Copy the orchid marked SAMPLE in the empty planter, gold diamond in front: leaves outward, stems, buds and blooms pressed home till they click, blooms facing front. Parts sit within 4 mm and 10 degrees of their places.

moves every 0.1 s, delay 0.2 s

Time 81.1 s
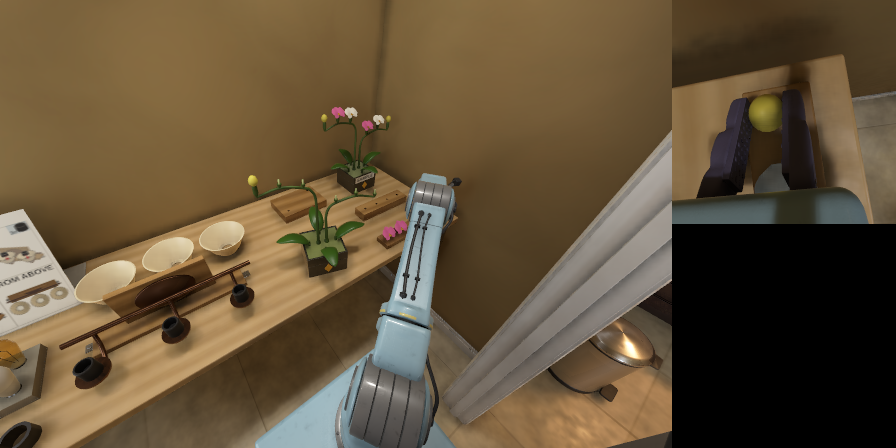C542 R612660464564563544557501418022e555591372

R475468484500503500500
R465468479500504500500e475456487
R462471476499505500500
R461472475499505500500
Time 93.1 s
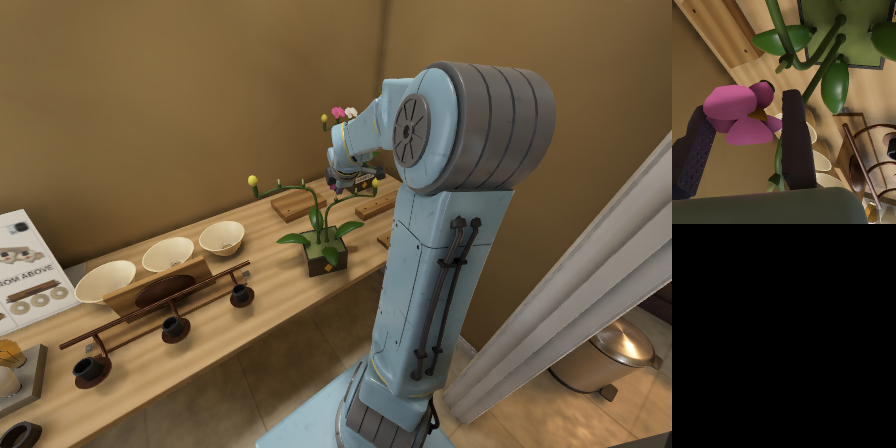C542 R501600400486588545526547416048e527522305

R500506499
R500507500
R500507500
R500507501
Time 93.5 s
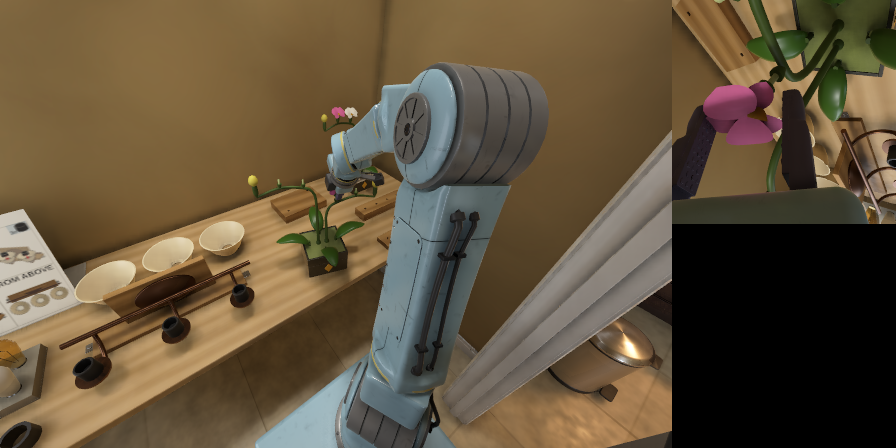C542 R501605401486588545526547416048e528522307

R500509501
R499511502
R499510502
R499509502
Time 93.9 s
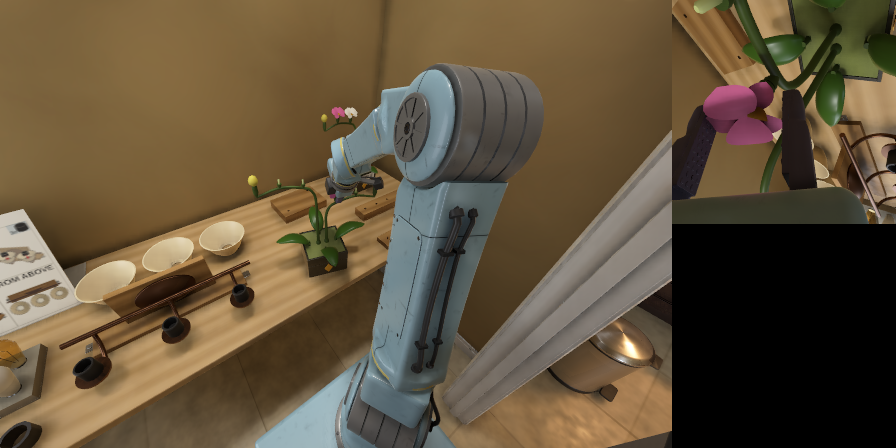C542 R501608401486588545526548416048e528523309

R500503501
R500498500
R500497499
hold
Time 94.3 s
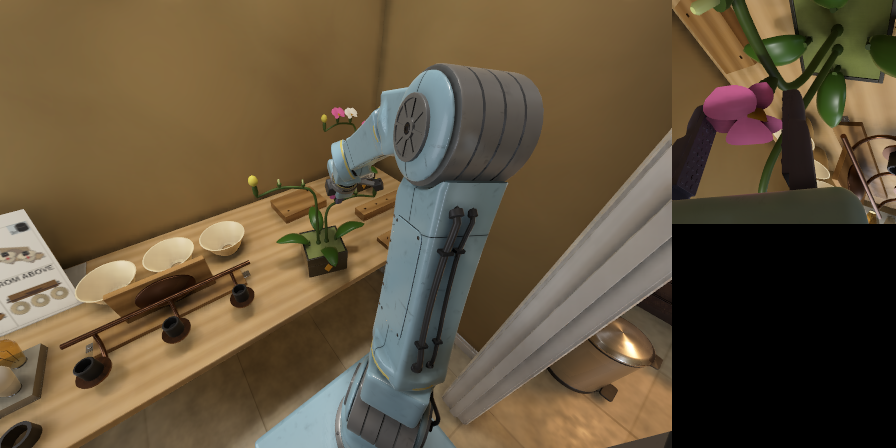C542 R501608401486588546526548416048e528523309

hold
R500497500499500500513
hold
hold
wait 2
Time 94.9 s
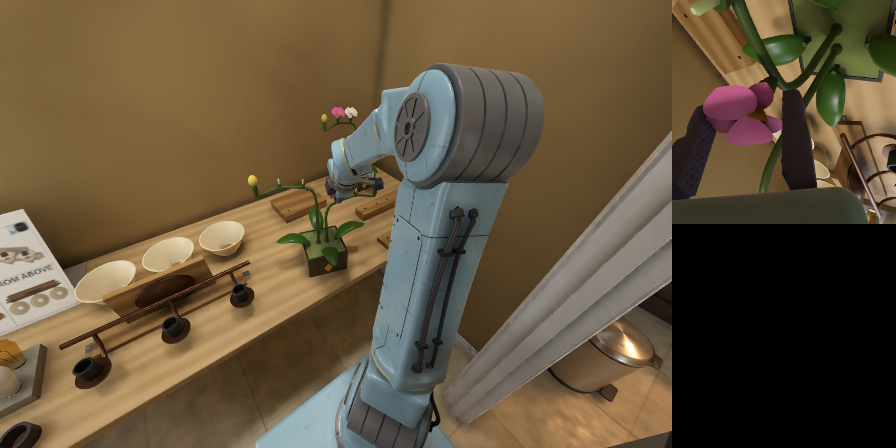C542 R501608401486588545526547416048e528523309

hold
R500499499
R500499498
R504491494
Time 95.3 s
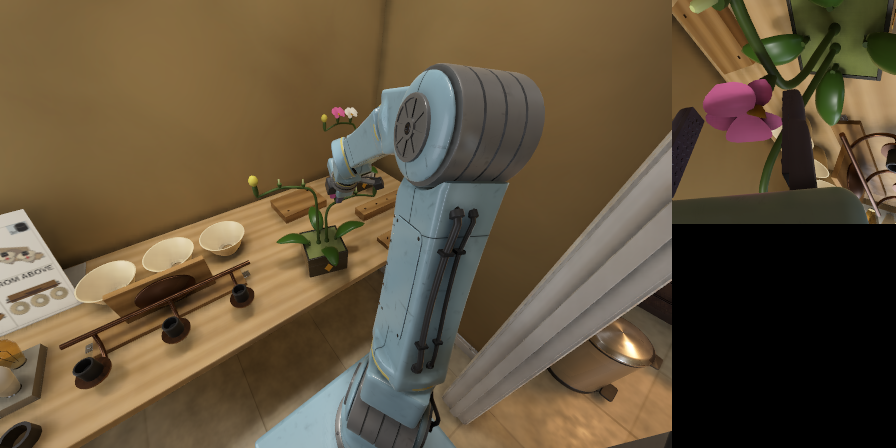C542 R501607401486588545526547416061e528523309

R509479487
R522477486501499500500
R541487491501498499500
R554498497500498498500
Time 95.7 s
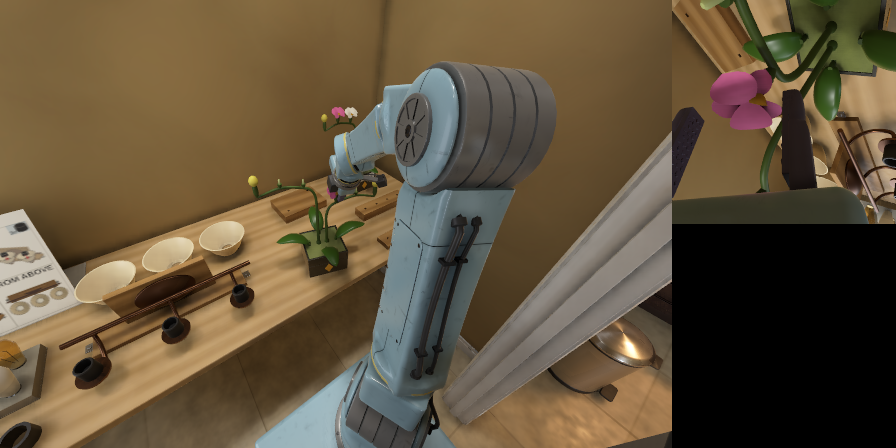C542 R503603398486588545526547416061e527521303

R558500498500497498500
R558500502500497498500
R558500508501498498500
R556501514501498498500e532507512
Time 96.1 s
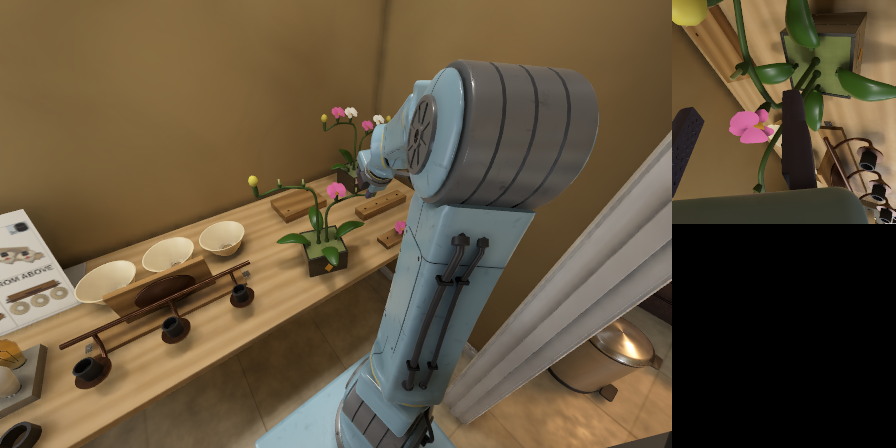C542 R524599395486588546530548417061e529520297

R555500519501497498500
R554500523501497498500
R553501525501498497500
R551503524501498497500
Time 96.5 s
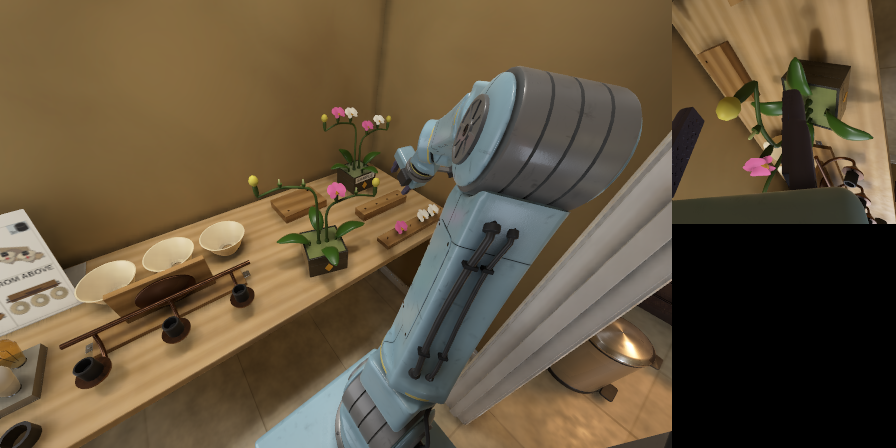C542 R549599401487588546535548419061e542523303

R548508524501497498500
R539518524501497498500
R529532523501498498500
R520542523502498498500
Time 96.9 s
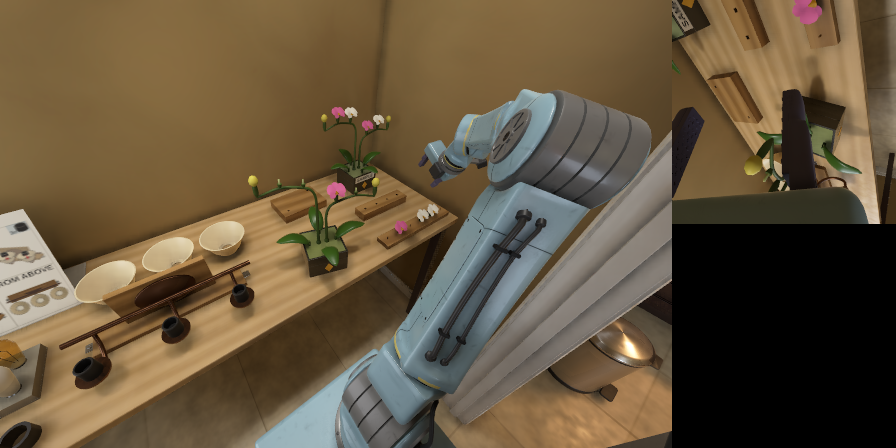C542 R572601412488588547539547421061e557531312

R515549522502498498500
R512553522502498497500
R512554522501498497500
R511553522501497498500
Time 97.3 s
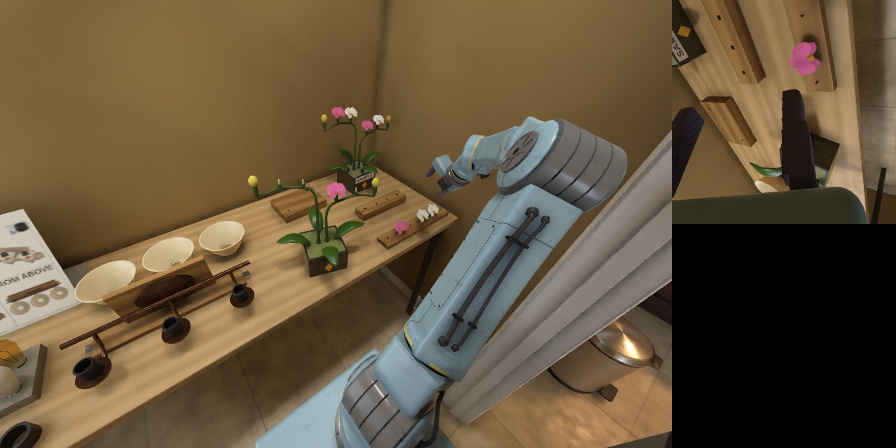C542 R582618422489587548543547423061e569542324

R511552522502497498500
R510551522502498498500
R506549522
R503537517501499499500
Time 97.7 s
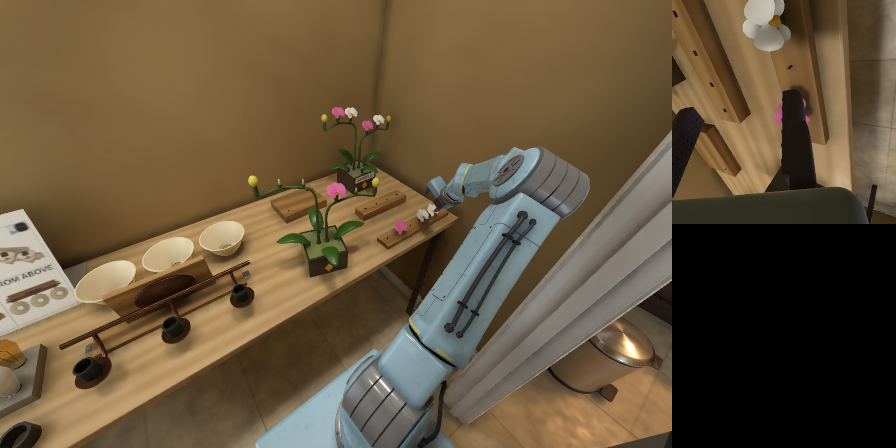C542 R588642431490587548548547426061e578557336

R501517509
hold
hold
hold
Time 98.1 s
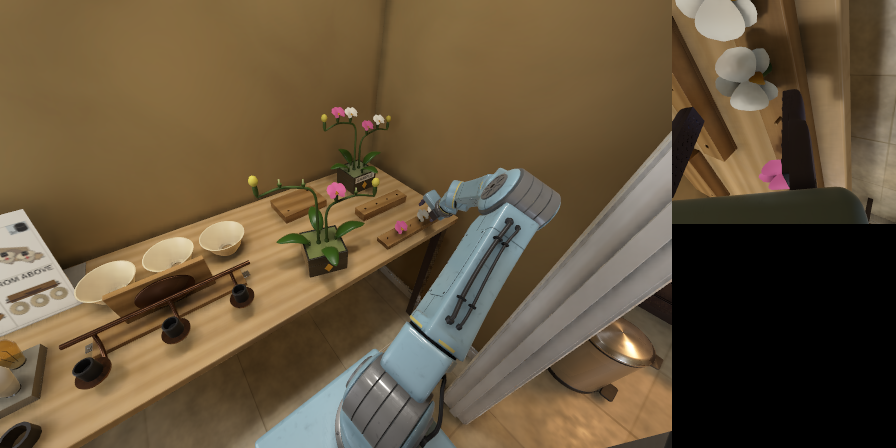C542 R590658438490587549550547427061e582570345

R498508504
R497517508
R497520510
R498517510
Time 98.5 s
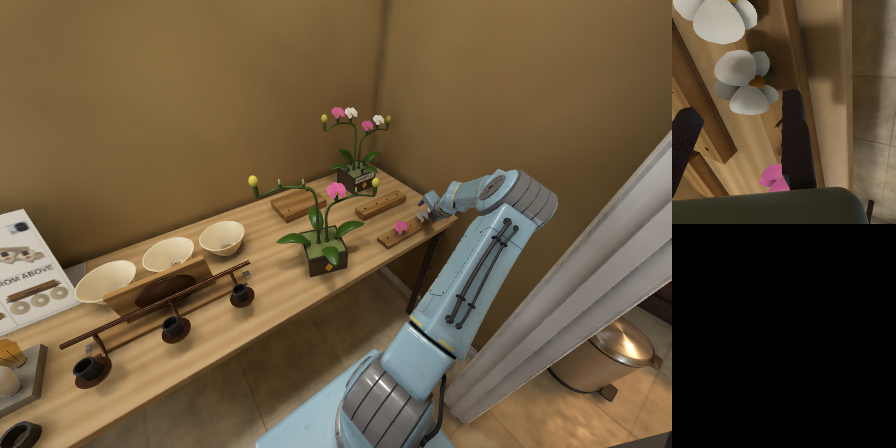C542 R590660439491586549550547427061e582571346

R498510508
R498503506
hold
hold
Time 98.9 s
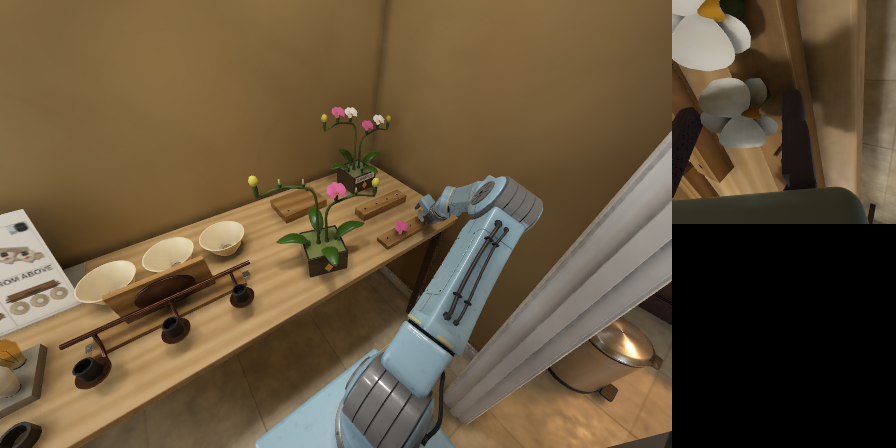C542 R589666443491587549550547427061e581577350

R500500500500500500482
hold
hold
hold
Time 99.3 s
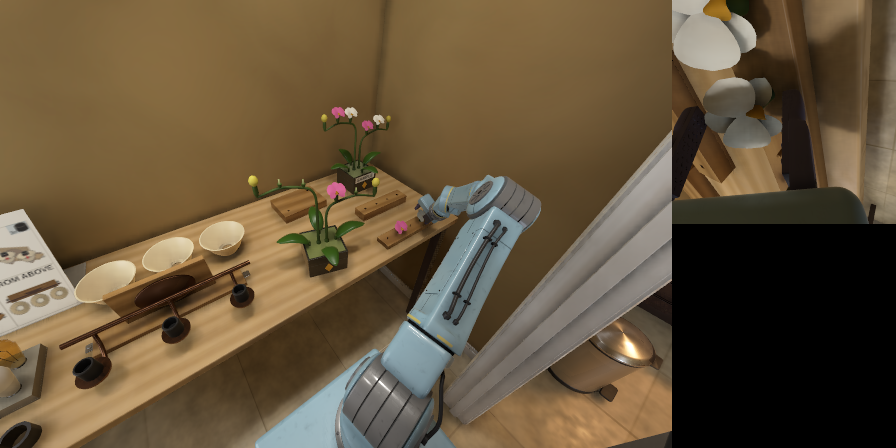C542 R588666444491587549550547427052e581577350

hold
hold
R500501500500500500490
hold
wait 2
